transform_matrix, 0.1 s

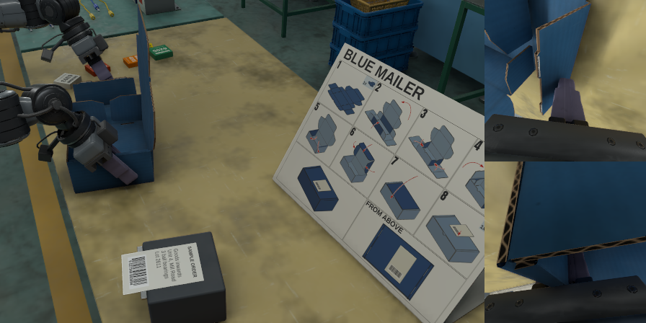R 627 -121 880, 56 2 -83, -4 100 0, 14. L 596 203 908, 43 -33 -84, -2 93 -38, 0. Base. Camera 691 -920 1489, 16 78 -60, 98 -20 0
right matrix: -0.828 -0.035 0.559 0.627 -0.028 0.999 0.021 -0.121 -0.560 0.001 -0.829 0.880; gripper: 0.014
left matrix: -0.905 -0.022 0.425 0.596 -0.180 0.926 -0.333 0.203 -0.386 -0.378 -0.841 0.908; gripper: 0.000
base: 0.000 0.000 0.000

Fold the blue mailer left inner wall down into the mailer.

right matrix: -0.820 -0.030 0.571 0.624 -0.023 1.000 0.018 -0.121 -0.572 0.001 -0.820 0.870; gripper: 0.009
left matrix: -0.907 -0.024 0.421 0.594 -0.155 0.948 -0.279 0.179 -0.393 -0.318 -0.863 0.933; gripper: 0.040
